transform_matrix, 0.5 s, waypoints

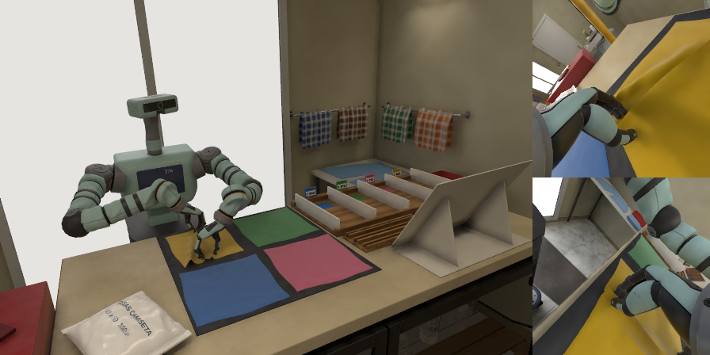R 374 56 7, 0 0 -100, 1 100 0, 0, tips 13 36 103, 18 47 104, 4 47 105. L 568 46 8, 0 -1 -100, 1 100 -1, 29, tips 13 -20 104, 18 -60 105, 4 -62 105. Base. Camera 1586 -217 589, -86 41 -31, 44 90 -5
right matrix: -1.000 0.008 -0.001 0.374 0.008 1.000 -0.003 0.056 0.001 -0.003 -1.000 0.007; gripper: 0.000; thumb: 0.013 0.036 0.103; index: 0.018 0.047 0.104; middle: 0.004 0.047 0.105
left matrix: -1.000 0.010 -0.002 0.568 0.010 1.000 -0.010 0.046 0.001 -0.010 -1.000 0.008; gripper: 0.029; thumb: 0.013 -0.020 0.104; index: 0.018 -0.060 0.105; middle: 0.004 -0.062 0.105
base: 0.000 0.000 0.000

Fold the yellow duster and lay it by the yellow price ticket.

right thumb: 0.014 0.045 0.098; index: 0.017 0.040 0.102; middle: 0.003 0.044 0.103
left matrix: -1.000 0.011 -0.002 0.568 0.011 1.000 -0.010 0.044 0.002 -0.010 -1.000 0.006; gripper: 0.001; thumb: 0.014 -0.037 0.101; index: 0.018 -0.048 0.103; middle: 0.004 -0.052 0.103
